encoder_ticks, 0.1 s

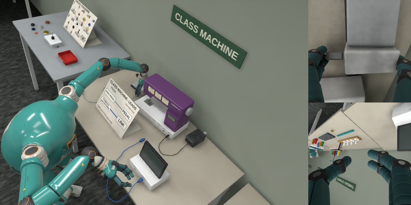R joints 135 91 -76 127 69 -76 -37, 571 -236 294, 81 0 -58, -17 96 -24, 31, tips 0 -25 145, 12 23 147, -12 23 147. L joints -50 118 51 57 -62 69 33, 453 689 38, 6 10 -99, 57 81 12, 126, tips 0 77 144, 12 -70 147, -12 -70 147. Torso joints 359. Base. Camera 661 -821 1418, -5 71 -70, 97 20 13
3581,3087,1183,3487,2830,1183,1629,31,0,-25,145,12,23,147,-12,23,147,1480,3388,2625,2694,1347,2831,2422,126,0,77,144,12,-70,147,-12,-70,147,359,0,0,2048

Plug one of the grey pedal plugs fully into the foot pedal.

3581,3087,1183,3487,2830,1183,1629,31,0,-25,145,12,23,147,-12,23,147,1476,3391,2624,2689,1355,2833,2415,111,0,68,147,12,-66,148,-12,-66,148,359,0,0,2048
